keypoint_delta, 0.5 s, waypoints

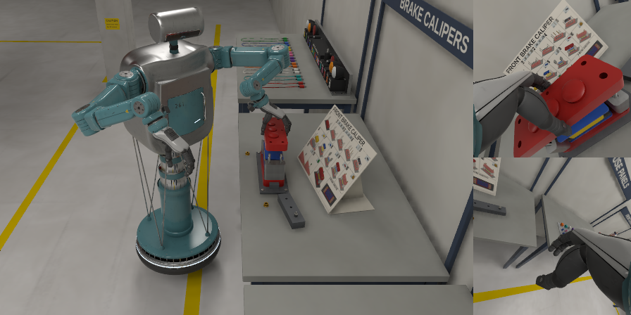R -173 757 1150, 0 100 0, 82 0 -57, 59, tips 15 10 125, 24 84 125, 6 84 125. L 169 872 1600, 0 100 0, -100 0 0, 82, tips 15 2 125, 24 -94 125, 6 -94 125. Base. Camera 1074, 1 53 85, 100 -1 0

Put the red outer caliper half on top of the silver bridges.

R499499500504500498497500504t500501500i500500500m500499500 L498505497514499499484499498t502452495i498526499m499525496 B500500500
